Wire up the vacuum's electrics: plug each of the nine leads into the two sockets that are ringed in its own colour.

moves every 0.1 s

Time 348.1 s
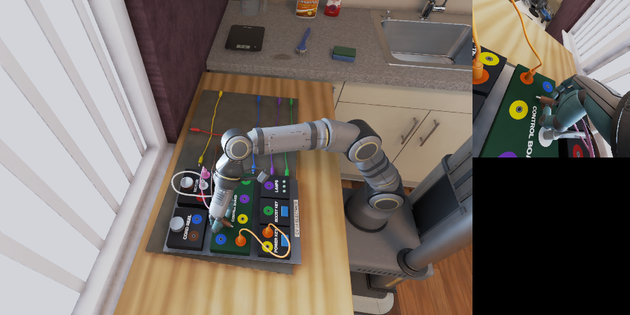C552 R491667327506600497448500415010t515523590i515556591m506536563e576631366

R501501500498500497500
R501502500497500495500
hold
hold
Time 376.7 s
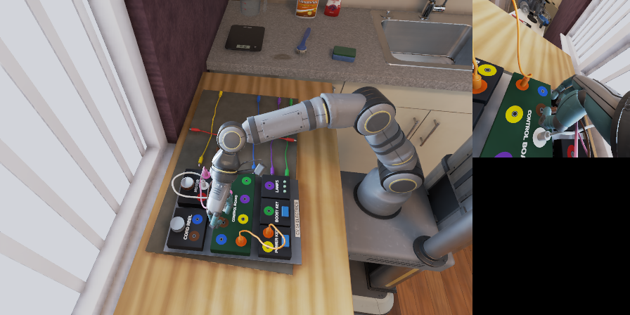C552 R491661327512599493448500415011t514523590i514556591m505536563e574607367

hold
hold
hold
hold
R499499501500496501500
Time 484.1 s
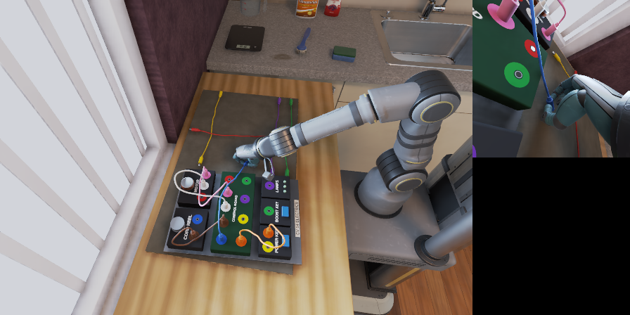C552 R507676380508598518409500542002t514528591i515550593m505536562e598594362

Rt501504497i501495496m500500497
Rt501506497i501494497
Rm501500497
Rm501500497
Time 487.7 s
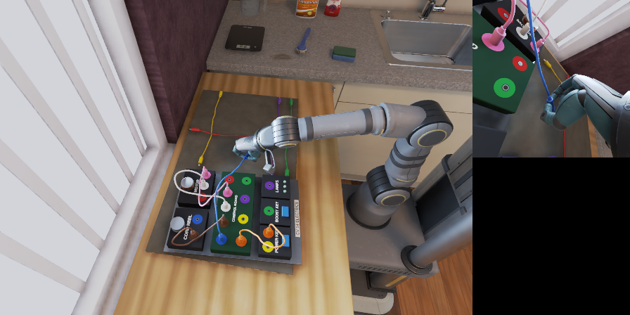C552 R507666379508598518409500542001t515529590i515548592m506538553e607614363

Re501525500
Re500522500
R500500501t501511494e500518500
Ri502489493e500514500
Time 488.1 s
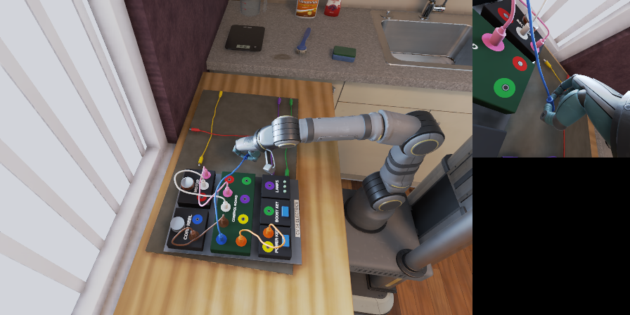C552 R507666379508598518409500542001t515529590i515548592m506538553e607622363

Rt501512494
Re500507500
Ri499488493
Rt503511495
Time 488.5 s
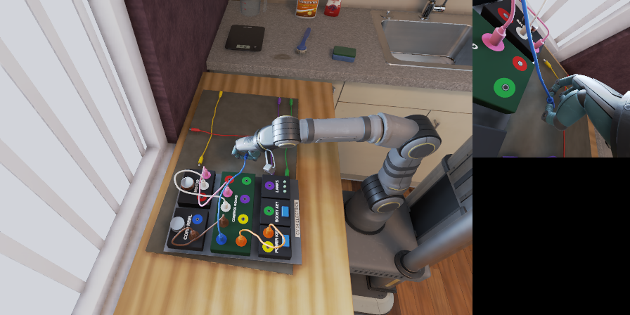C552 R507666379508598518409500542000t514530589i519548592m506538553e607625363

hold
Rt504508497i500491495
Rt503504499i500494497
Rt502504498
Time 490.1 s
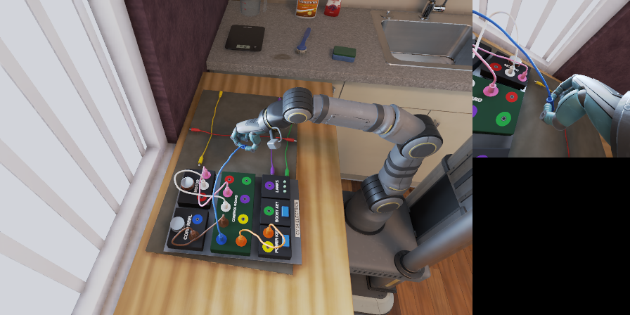C552 R505648373491599492413496549002t516529590i515548592m506538553e608625363

R488468476479505513500i502492496
R486473472479505513500t501509496
R484479468479505513500
R483483465480506513500t501510496i501491495
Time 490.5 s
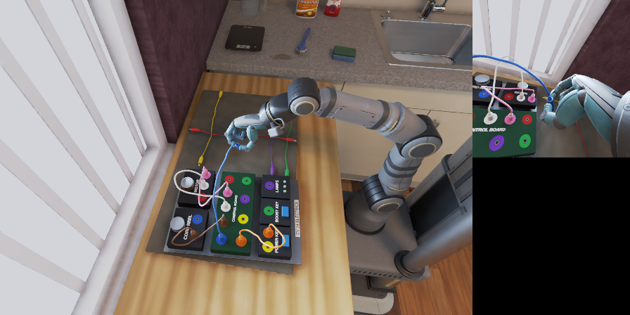C552 R499636363474591468417496556001t516529590i517548592m506538553e608625363

R481486463480506514500t501511495i501489494
R481488461480506514500t501512494i501488493
R479490460480505514500t502512494
R478493461480505513500
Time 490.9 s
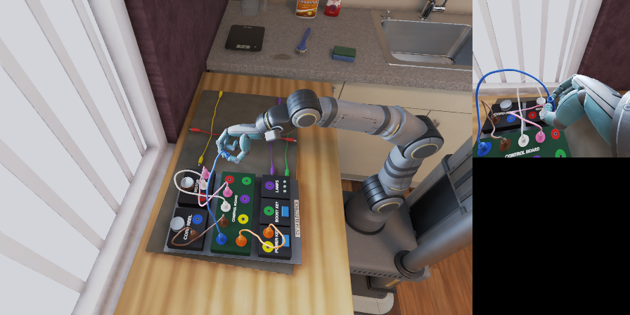C552 R493632350458577452422496563001t515530590i515548592m506538553e608625362

R473498460482504511500
R468504459485504510500
R460512459489503507500
R456521461492502505500
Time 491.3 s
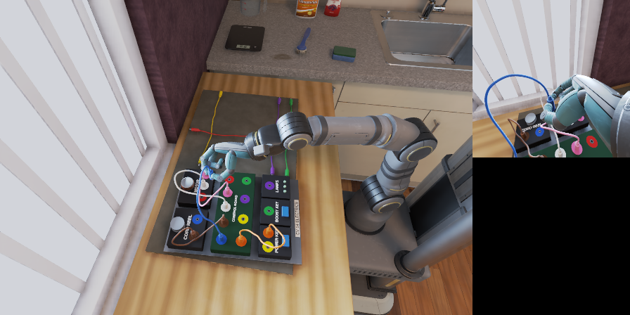C552 R482632336447562442426499567001t516530590i516548592m506538553e602625361

R462531470495501503500
R473537480497501503500
R486534491
R495527498499500501500t501508496i502491495
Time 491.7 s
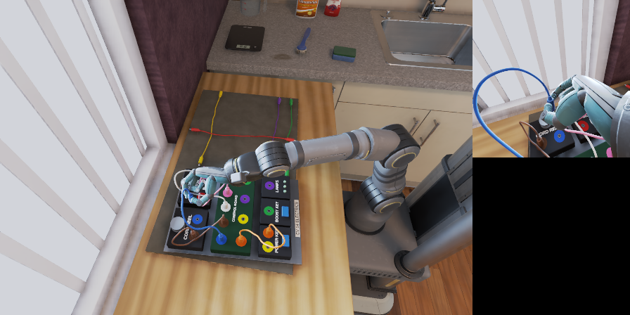C552 R472642328444557440426500568001t516530590i516548592m506538553e594628358

R499516501t501505498i501495497
hold
Ri499494496
hold
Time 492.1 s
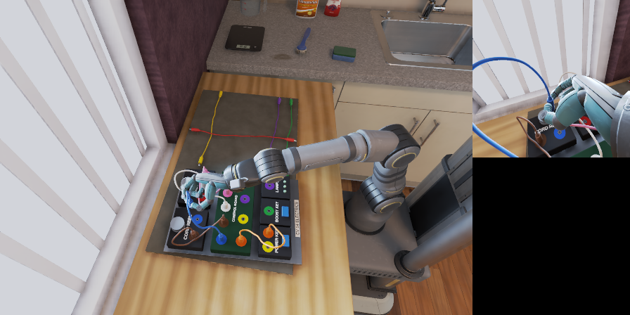C552 R471646328444557439426500567001t516529590i516548592m506538553e594628358

R500500501
hold
hold
R500504501
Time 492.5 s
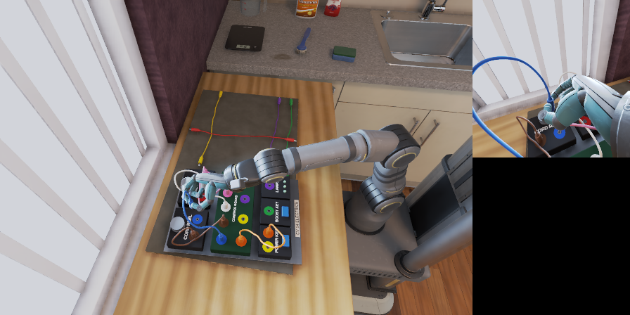C552 R472647328444557439426500567002t516529590i515548591m506538553e594628358

R500509501501500499500
R500515501t499506497i501494497
R501520501501500498500
R501522502
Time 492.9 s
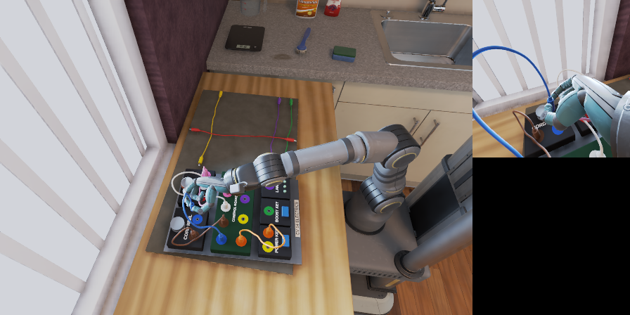C552 R472652328445558440426500567002t515529590i515548592m506538553e594628358

R501521502501500499500
R501519503
R502517503
R502514503
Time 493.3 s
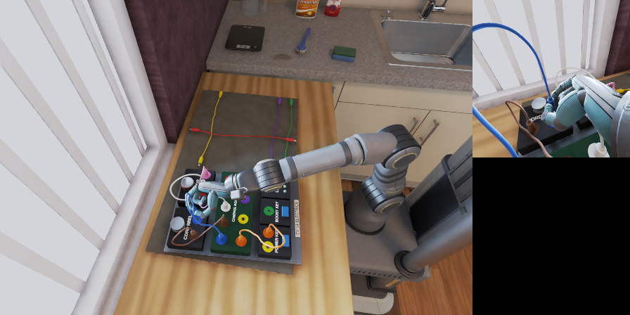C552 R472658328446559440426500567002t514529590i515548592m506538553e594628358

R501511502
hold
hold
hold
hold
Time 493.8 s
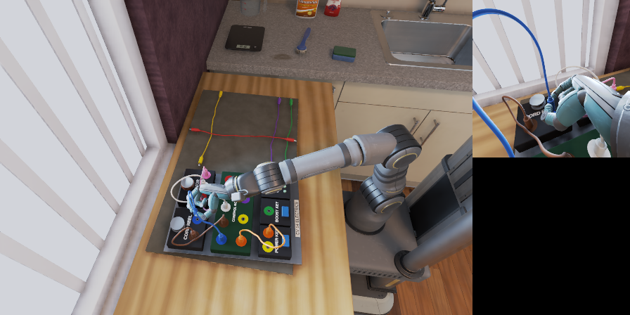C552 R472660329446559441426500568002t514529590i515548592m506538553e595627358

R500503500501500500500
R500506500501500501500
R499509500502500502500
R499510500
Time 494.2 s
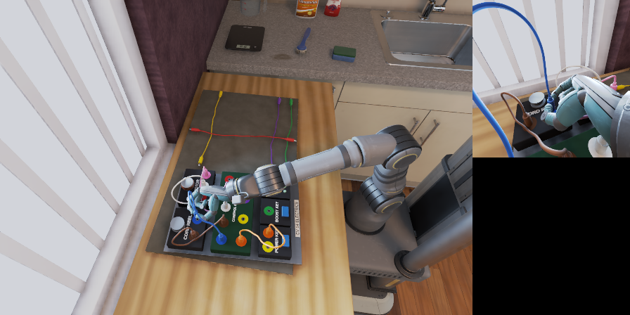C552 R472662329445559442426498568002t514529590i515548592m506538553e595628357

R499508500501500502500
R500506500
R500504501
R500503500
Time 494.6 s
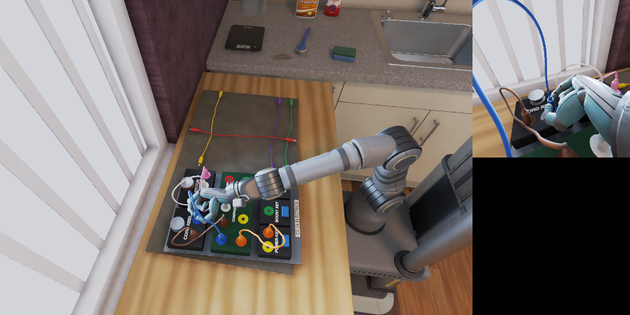C552 R472664328444559442426497567001t515529590i515548592m506538553e594628357

R500504501i501493497
Rt501507497i502492496
R500504501t501509496i502491495
Rt501510495i502490494
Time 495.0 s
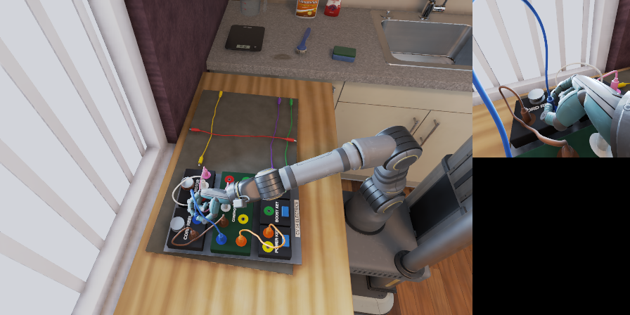C552 R473665328444559442426496567001t515529589i516548591m506538553e594628357

Rt501511495i501489494
R499502501t501512494i502488493
hold
hold
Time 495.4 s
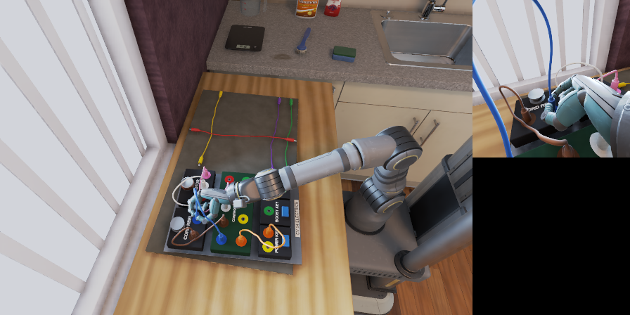C552 R472665328444559442426496567000t515530589i515547591m506538553e594628357

hold
Rm499498501
Rm499499505
Rm499500506
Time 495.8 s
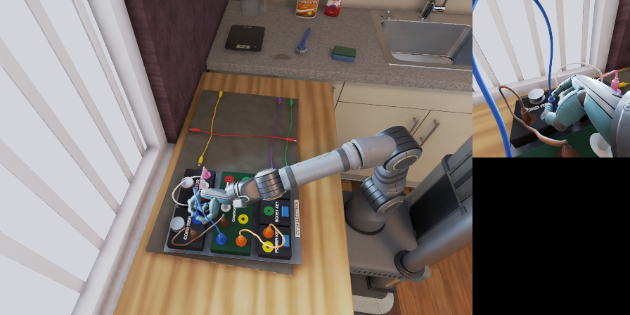C552 R472665328444559442426496567000t515530589i515547591m505537554e594628357

Rm500500506
Rm500500505
Rm500499504
Rm500499504
Rm500499504
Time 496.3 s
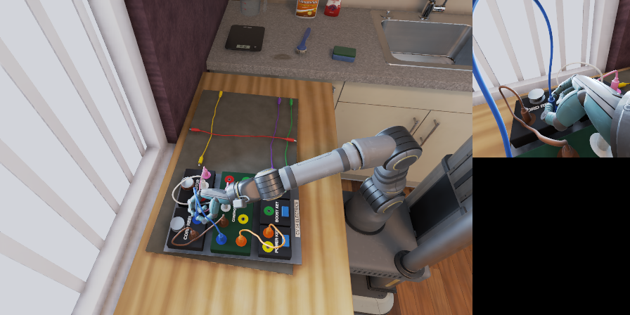C552 R472665328444559442426496567000t515530589i515548591m505535562e594628357

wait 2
Rm500499503
hold
Rm500499503
Rm500499503
Rm500499503
Rm500499503
Rm500499503
hold
Rm499500504
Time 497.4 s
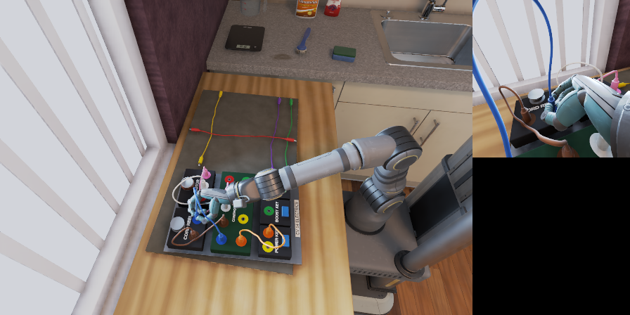C552 R472665328444559442426496567000t515530589i515548591m505532570e594628357

Rm499500505
Rm499501505
Rm499502506
Rm500502506
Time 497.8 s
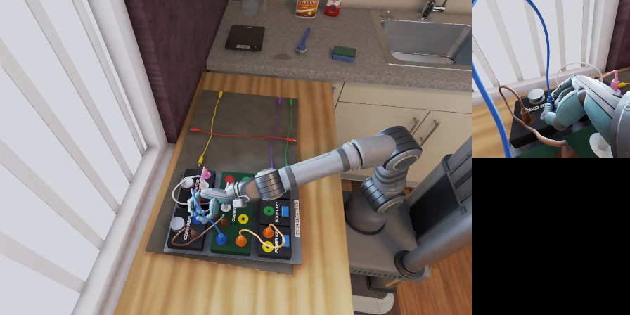C552 R472665328444559442426496567000t515530589i515548592m504531573e594628357

Rm500502506
hold
Rm501500506
hold
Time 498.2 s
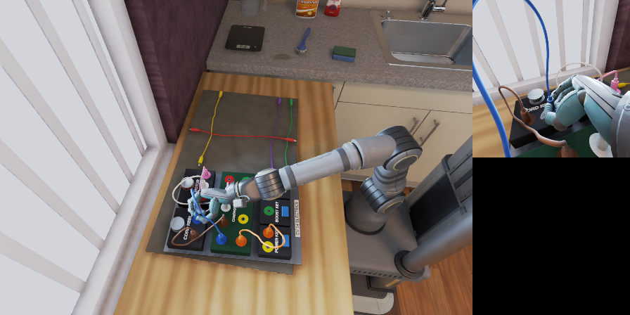C552 R472665328444559442426496567000t515529590i515548592m505530575e594628357

Rm501500506
Rm500502507
Rm499503508
Rm499504508
hold
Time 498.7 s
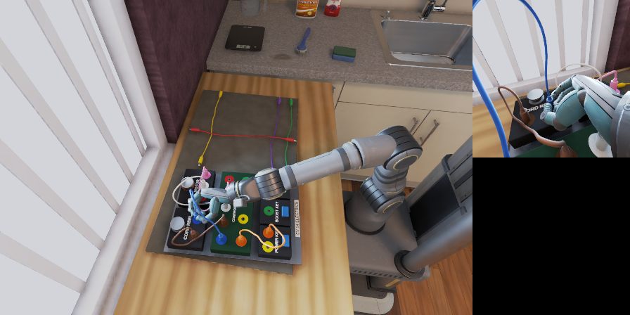C552 R473665329444559442426496568000t516529590i515548592m505529578e595628357

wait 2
R500503498
R500504498
R500505497
R500507497
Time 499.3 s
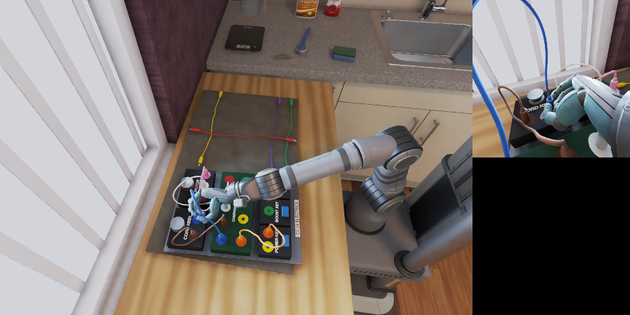C552 R473665329444559442426496568000t515529590i515548592m505529578e595628357

R500508497
R500509497
R500509497
R500510497
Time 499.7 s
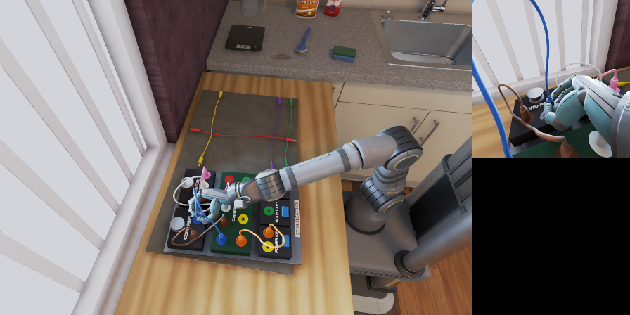C552 R473665328444559442426496568000t515529590i515548592m505531581e595628356

R499510498
R499511497
R499512498
R499513497
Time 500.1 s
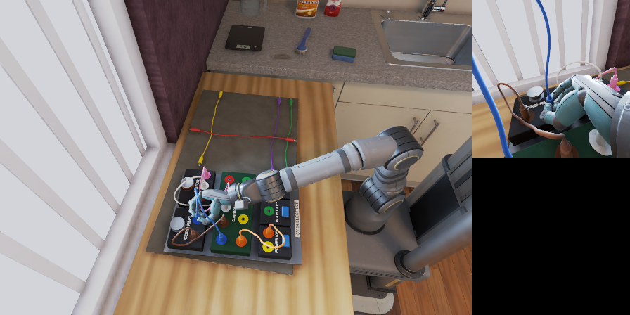C552 R473666328443559442426496568000t517530589i515549592m505532581e595628356

R499513498
hold
hold
Ri502491495m499497503
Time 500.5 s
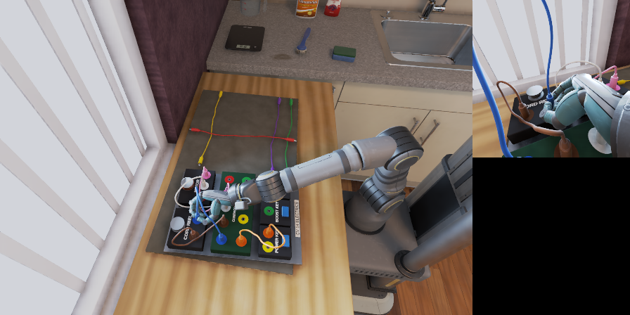C552 R473667328444559442426496567000t518531589i515550593m505532582e595628356

Rm499495502
Rm498494501
Rm498494500
R498509497t497506498m501502482
R498508498t498514493i502484490m502505477
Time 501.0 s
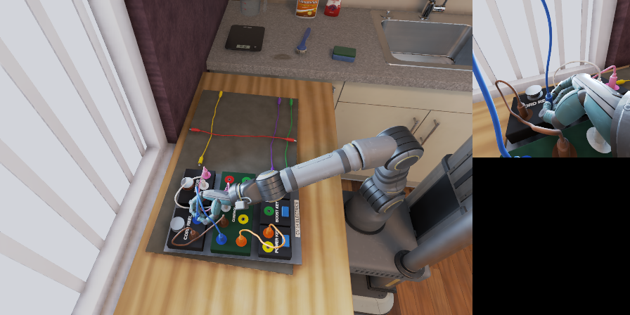C552 R473667329444559442426496567000t518531589i516550593m503529581e595628356

Rt500520488i504478484m502505479
Rt501519488m501503490
R499506501i504478484
Rm500500497
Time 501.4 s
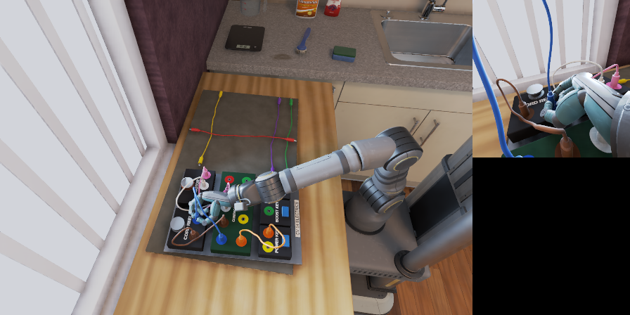C552 R473668328444559442426496567000t517532589i515550592m505534560e595628356

Rm500500497
R500506501
R500507501
Rm500500497
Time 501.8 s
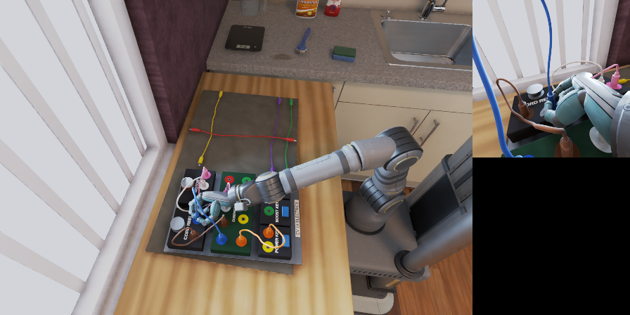C552 R473668328444559442426496567000t518532589i516550592m505534558e595628356

R500508501
hold
hold
Rm500501499
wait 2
R500504501t500516490i504480486
R499501500t499507496i502488493m500500503
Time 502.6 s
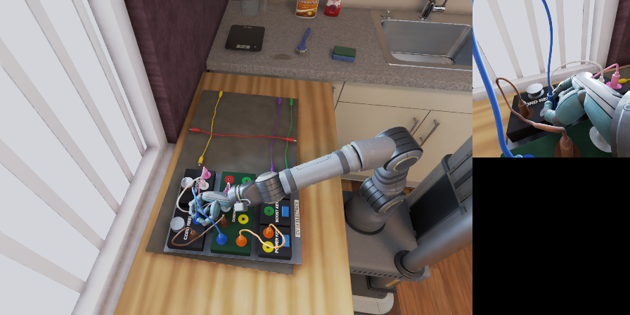C552 R473668328444560442426496567000t518532589i516550592m505535555e595628356

Rt497497500i500499498m500500505
R499500501t497493501i499503499m500500505
R500497501t497493502i499504500m500501506
R500493502t498494502i499503500m500502505
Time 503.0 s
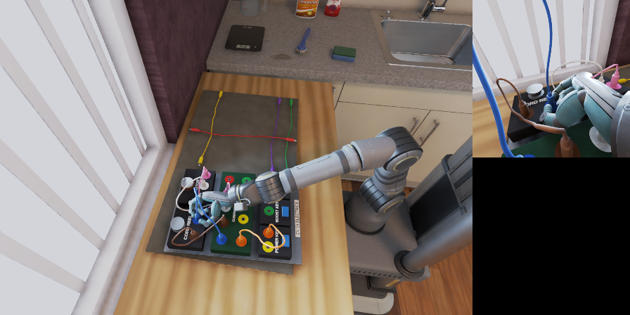C552 R473668328444560442426497567006t515526590i515553592m505535561e595628356

R500489503t499498501i499502500m500503504
R500487503i499500500m500502501
R500487503i500499500m500500499
R499488502
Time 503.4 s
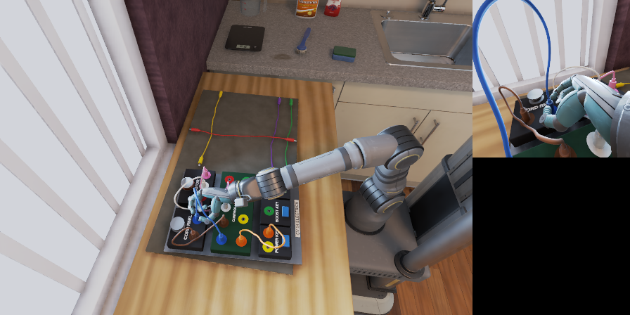C552 R473664329444559442426497567008t514525591i514554592m505537563e595627357

R499492501
hold
Rt501500500
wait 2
Rt500504500i500495500
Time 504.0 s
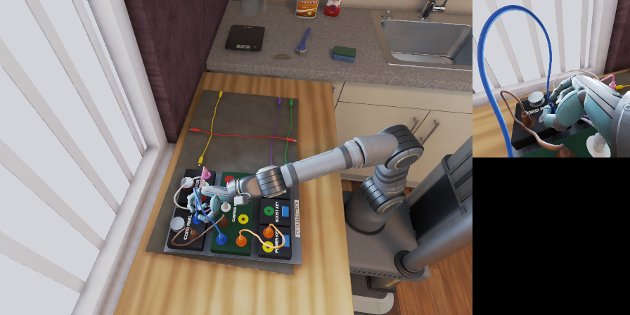C552 R473662329444559442426497567007t515525591i515554592m505537562e595627357

hold
Ri501495500
Rt500502500
Rt500502500
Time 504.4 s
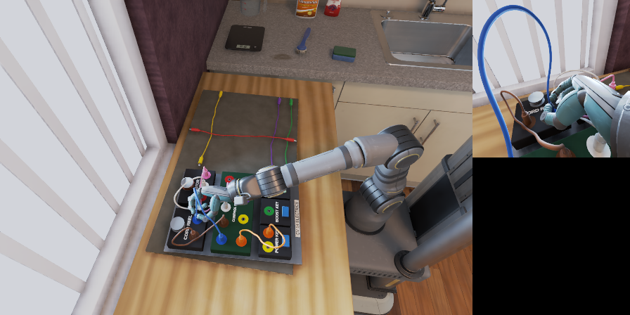C552 R473662329444559442426497567001t515529591i516548592m505536562e595627357

Rt500498499
Rt500501498i500496498m500500499
Rt501506496i501492496m500500497
R500500500t501510495i502490494
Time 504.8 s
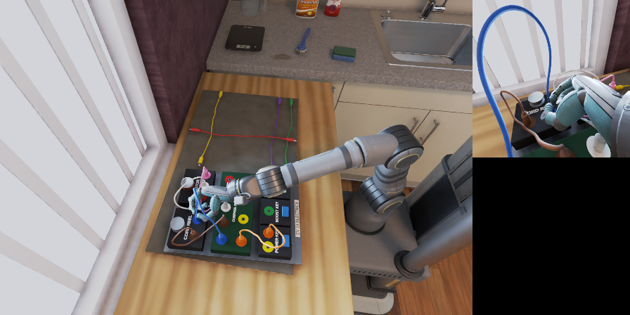C552 R473662329444559442426497568000t515530589i516546591m505536561e595627357

Rt500506498i501493497m500500497
Rt500505499i500495498m500500497
Rt500503499
R500501501i501496498m500500497
R500503501t501502499
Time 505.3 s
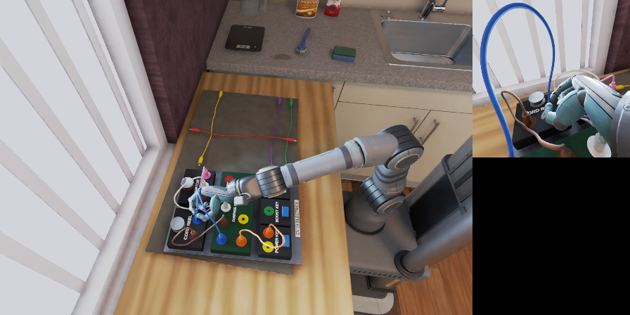C552 R473662328444559442426497567000t515531590i516545591m505537557e595627357

R500504501t500501500i500497499m500500498
Ri500498499
R499504501m500500501
R499505501t500500501i500499500m500500502
Rm500500503
